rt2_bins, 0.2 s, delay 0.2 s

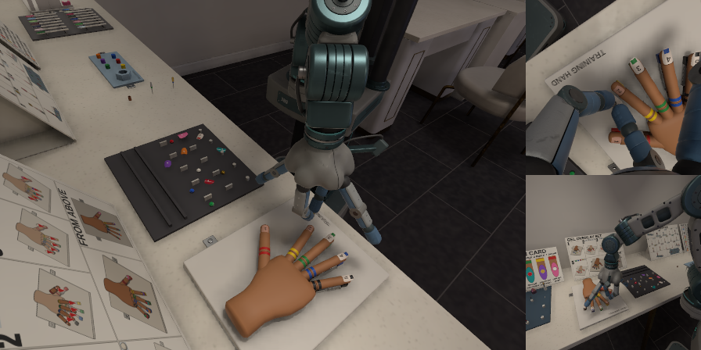R 506 268 81, -1 10 -100, 100 0 -1, 3, tips 0 -11 158, 119 0 143, 0 10 158, -119 0 143. Base. Camera 860 379 510, -60 -38 -70, -61 79 9

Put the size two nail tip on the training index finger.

0 128 128 121 128 128 129 255 128 128 128 128 128 128 128 128 128 128 128 128 128 128 128
